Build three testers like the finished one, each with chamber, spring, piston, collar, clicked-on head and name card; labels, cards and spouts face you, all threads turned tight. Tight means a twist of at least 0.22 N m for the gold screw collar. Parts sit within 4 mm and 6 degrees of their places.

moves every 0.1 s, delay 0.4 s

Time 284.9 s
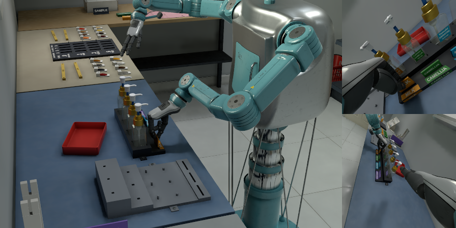C526 R459656731500600499460499408029t556604575i526643597m504653602e530619782 L484697615488599495592513537000t515460624i516446625m507455564e550648563

L500506500
L500507500
hold
hold
hold
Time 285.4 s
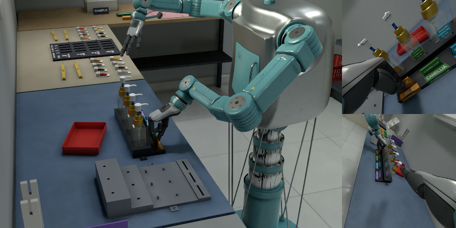C526 R459656731500600499460499408029t556604575i526643597m504653602e530619782 L484699614488599495592513537000t515460624i516446625m507455564e551649563

L500500500t501493498i501507498
L500501500t500499500i500501500
Lt500501500i500499500
Lt500501500i500499500
Lt500502499i500498499
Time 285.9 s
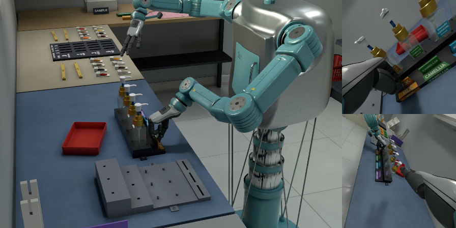C526 R459656731500600499460499408029t556604575i526643597m504653602e530619782 L484700614488599495592513537000t515460624i516446626m507455564e552650563

Lt500503499i499497499
Lt500506500i499493500m500500502
Li499494500m500503504
Lm500501507
Li500499500m500500504
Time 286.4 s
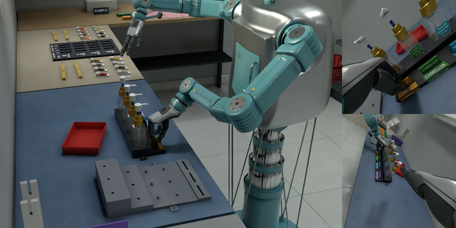C526 R459656731500600499460499408029t556604575i526643597m504653602e530619782 L484701614488599495592513537000t515463624i516444625m507455564e552650563

Lm500500503
Lm500500502
hold
Lm500500502
Lm499500502
